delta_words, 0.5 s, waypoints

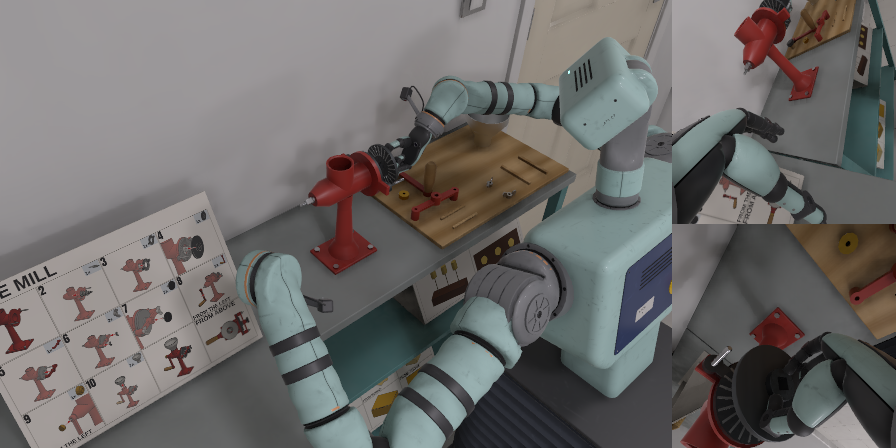R 101 771 1047, -78 1 -63, 6 100 -6, 16, tips 13 19 91, 14 58 92, 5 38 53. L -73 796 678, 0 100 0, -1 0 -100, 81, tips 13 10 103, 18 -89 104, 3 -89 105. Base. Camera 1779, 0 67 75, 100 0 0

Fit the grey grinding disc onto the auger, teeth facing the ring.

R left 8 near 7 tipaway 1 ccw 2 close 15t500509496i502487494m500500500 L right 0 B500500500
